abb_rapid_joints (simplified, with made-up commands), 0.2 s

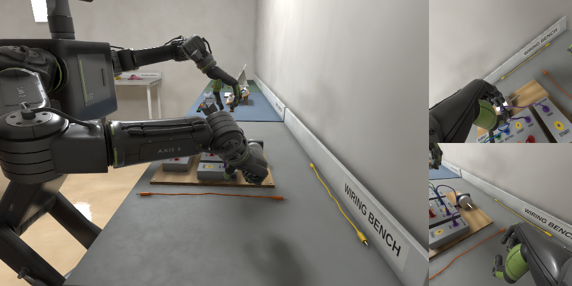R joints 66 52 -71 84 104 -51 0, 543 -188 98, -23 42 -88, 88 48 0, 14, tips 17 27 107, 17 68 108, 6 43 74, -10 40 66, -21 39 60. L joints 102 39 -92 114 62 -81 79, 502 104 227, 4 -2 -100, -100 0 -4, 20, tips 13 -30 124, 21 -65 125, 4 -64 125, -12 -75 122, -23 -77 109. Torso joints 414. Base. Camera 518 -798 407, -6 94 -33, 100 6 0
T_ROB_R: MoveAbsJ [65.8,52.0,-71.0,83.6,104.0,-50.5,-0.3], v10, fine, tool0;
T_ROB_R: g_MoveTo 13.9;
T_ROB_R: Set_thumb [16.9,26.7,106.7];
T_ROB_R: Set_index [17.4,67.7,107.9];
T_ROB_R: Set_middle [6.3,43.3,74.2];
T_ROB_R: Set_ring [-9.7,40.1,66.2];
T_ROB_R: Set_little [-21.1,39.0,59.7];
T_ROB_L: MoveAbsJ [101.6,38.7,-92.5,114.4,62.0,-80.7,78.9], v10, fine, tool0;
T_ROB_L: g_MoveTo 20.4;
T_ROB_L: Set_thumb [12.7,-29.5,124.3];
T_ROB_L: Set_index [20.9,-65.5,125.2];
T_ROB_L: Set_middle [4.2,-64.3,125.5];
T_ROB_L: Set_ring [-11.9,-74.9,121.5];
T_ROB_L: Set_little [-23.1,-77.2,108.7];
Set_torso [414.3];
Set_base [0.0,0.0,0.0];

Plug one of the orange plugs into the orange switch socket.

T_ROB_R: MoveAbsJ [65.9,51.6,-71.1,83.2,103.9,-50.6,-0.3], v20, fine, tool0;
T_ROB_R: Set_thumb [17.0,26.6,106.7];
T_ROB_R: Set_index [17.6,68.1,107.7];
T_ROB_R: Set_middle [6.3,43.4,74.3];
T_ROB_R: Set_ring [-9.7,40.2,65.6];
T_ROB_R: Set_little [-20.9,38.9,59.7];
T_ROB_L: MoveAbsJ [101.4,38.9,-92.6,114.2,62.0,-80.4,78.7], v20, fine, tool0;
T_ROB_L: g_MoveTo 20.2;
T_ROB_L: Set_thumb [12.9,-30.0,124.1];
T_ROB_L: Set_index [21.5,-64.8,125.7];
T_ROB_L: Set_middle [4.2,-64.8,125.4];
T_ROB_L: Set_ring [-12.1,-74.3,120.9];
T_ROB_L: Set_little [-22.6,-77.7,108.6];
Set_base [3.7,3.2,0.0];
